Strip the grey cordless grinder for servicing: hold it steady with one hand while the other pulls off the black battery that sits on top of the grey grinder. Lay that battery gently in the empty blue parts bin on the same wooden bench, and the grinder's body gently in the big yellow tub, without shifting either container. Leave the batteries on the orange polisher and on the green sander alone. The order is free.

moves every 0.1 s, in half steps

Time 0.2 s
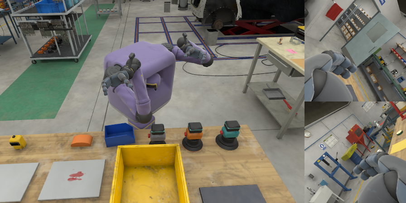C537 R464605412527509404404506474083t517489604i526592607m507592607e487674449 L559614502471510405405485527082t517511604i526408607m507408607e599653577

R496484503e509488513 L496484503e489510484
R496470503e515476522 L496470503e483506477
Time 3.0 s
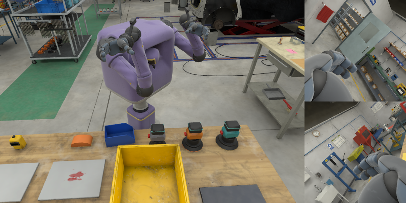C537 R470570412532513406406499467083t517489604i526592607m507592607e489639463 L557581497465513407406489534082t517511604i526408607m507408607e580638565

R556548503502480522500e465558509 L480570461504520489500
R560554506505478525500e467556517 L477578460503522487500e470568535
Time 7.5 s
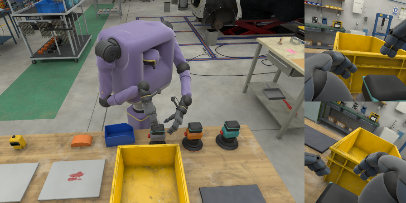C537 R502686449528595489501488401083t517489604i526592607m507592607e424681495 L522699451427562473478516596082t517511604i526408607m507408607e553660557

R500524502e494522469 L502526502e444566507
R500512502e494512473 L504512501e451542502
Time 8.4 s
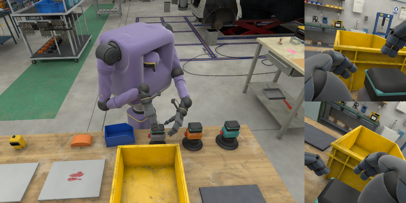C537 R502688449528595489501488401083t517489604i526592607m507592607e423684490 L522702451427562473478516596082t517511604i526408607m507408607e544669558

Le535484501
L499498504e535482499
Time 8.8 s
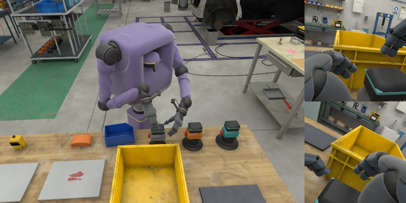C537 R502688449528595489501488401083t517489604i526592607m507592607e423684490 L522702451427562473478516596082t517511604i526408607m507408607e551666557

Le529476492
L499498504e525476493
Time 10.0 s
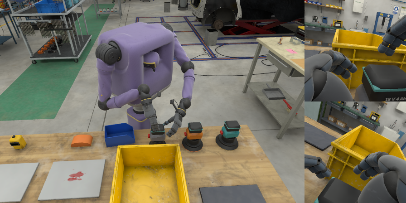C537 R503690449528595489501488401083t517489604i526592607m507592607e423685492 L521704450427563472477516596082t517511604i526408607m507408607e559656553

R507532494 L470524494
R507536494 L468528494500498500500
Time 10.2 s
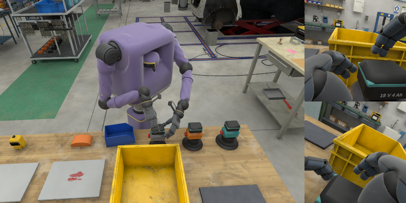C537 R503694448528596489502488401083t517489604i526592607m507592607e423685494 L518707450427563472476516596082t517511604i526408607m507408607e556658552

R507534496 L470526494
R506528501 L477522497
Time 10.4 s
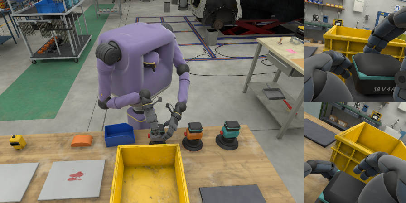C537 R504698447528595489502488401083t517489604i526592607m507592607e422685494 L515710449427563472476516596082t517511604i526408607m507408607e551660551

R506520501 L482516500
R504512501 L488510502
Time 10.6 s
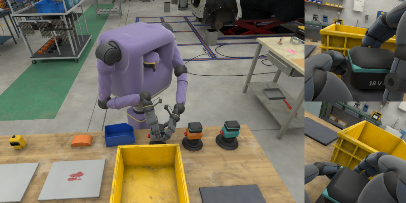C537 R505701447528596489502488401083t517489604i526592607m507592607e422685495 L513713448427563472476516596082t517511604i526408607m507408607e548661550

R502504502 L494504501
L498500502
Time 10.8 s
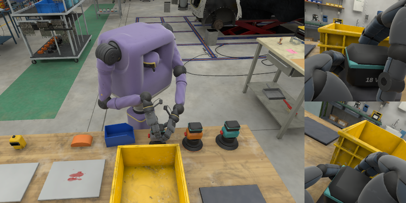C537 R505701447528595489502488401083t517489604i526592607m507592607e422685495 L512713448427563472476516596082t517511604i526408607m507408607e546662550

hold
R499498504
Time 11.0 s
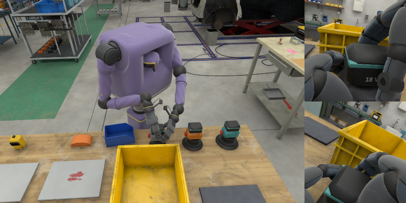C537 R505702447528595489502488401083t517489604i526592607m507592607e422685495 L512714448427563472476516596082t517511604i526408607m507408607e546662550

hold
Rt500504501i500495500m500495500 Lt500496501i500505500m500505500
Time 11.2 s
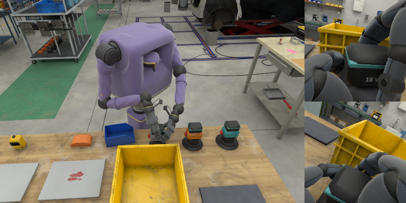C537 R505702447528595489502488401083t517489604i526592607m507592607e422685495 L512713448427563472476516596082t517511604i526408607m507408607e546662550

hold
Ri500495500m500495500 Li500505500m500505500
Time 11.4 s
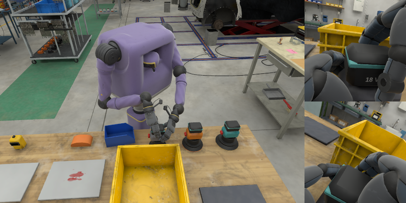C537 R505702447528595489502488401080t517493605i526588607m507588607e422685495 L512713448427563472476516596079t517507605i526412607m507412607e546662550

Rt500507501i500495500m500495500 Lt500493501i500505500m500505500
Ri500495500m500495500 Li500505500m500505500
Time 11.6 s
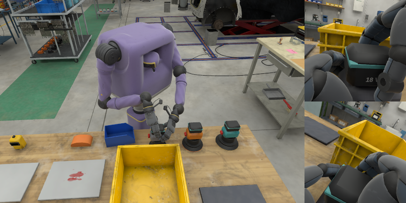C537 R505702447528595489502488401074t517496606i526585607m507585607e422685495 L512713448427563472476516596074t517504606i526415607m507415607e546662550

Rt500506500i500495500m500495500 Lt500494500i500505500m500505500
Rt500504500i500495500m500495500 Lt500496500i500500501m500505500
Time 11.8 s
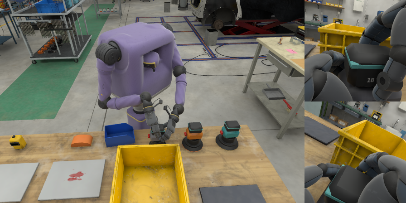C537 R505702447528595489502488401068t517499606i526582607m507582607e422685495 L512713448427563472476516596068t517501606i526417606m507417606e546662550

Rt500503500i500495500m500495500 Lt500497500i500499500m500505500
Rt500504500i500495500m500495500 Lt500496500m500505500
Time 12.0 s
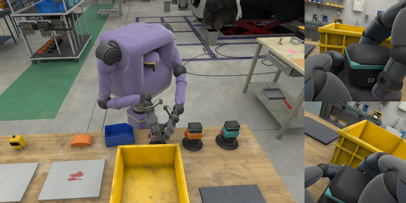C537 R505702447528595489502488401064t517501606i526580607m507580607e422685495 L512713448427563472476516596067t517500606i526417607m507417607e546662550

Rt500504500i500495500m500495500 Lt500501500
Rt500504500i500495500m500495500
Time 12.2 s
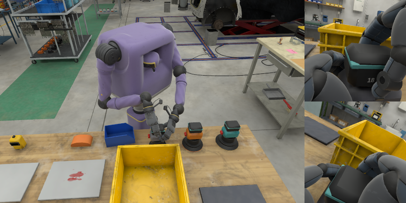C537 R505702447528595489502488401059t517503606i526576607m507576607e422685495 L512713448427563472476516596067t517501606i526418607m507418607e546662550

Rt500499500i500495500m500495500
Ri500495500m500501500
Rt500511500i500493499m500496499 L499496504498500500500t500496500i500503500m500501500
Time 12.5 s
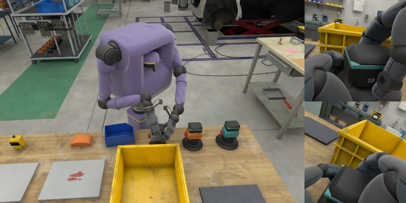C537 R505702447528595489502488401059t517501606i526575607m507575607e422685495 L512713448427563472476516596067t517501606i526418607m507418607e546662550

Rt501528497i500483497m500491499 Lt500480500i500514499m500507500
Rt503542492i500473494m500486498 Lt502465496i500524497m500513499
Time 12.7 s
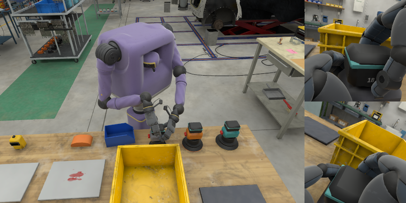C537 R505702447528595489502488401055t517504606i526575606m507575606e422685495 L512713448427562471476516596063t517498606i526419606m507419606e546662550

Rt503541491i500473493m500485498 Lt502459493i500530495m500516499
Rt503542490i500471492m500483497
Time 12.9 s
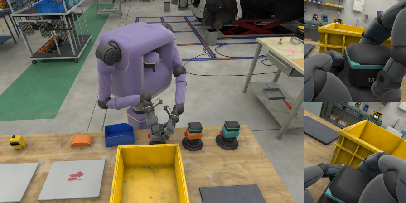C537 R505702447528595489502488401054t517505606i526575606m507575606e422685495 L512713448427562472476516596061t517497606i526420606m507420606e546662550

Lt502459491i500530494m500517498
Lm500517499
R500496502
R500494502
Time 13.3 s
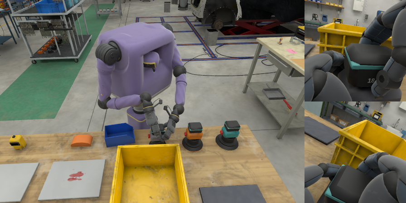C537 R505702447528596490502489401054t517505606i526574606m507575606e422685495 L512713448427562472476515596061t517497606i526421606m507421606e546662550

R500488502
R500480502
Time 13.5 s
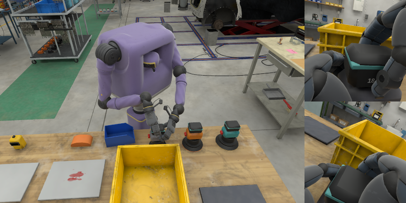C537 R505701447527596490502489401054t517505606i526574606m507574606e422685495 L512713448427562472476515596061t517497606i526421606m507421606e546662550

R500472502
R500458502
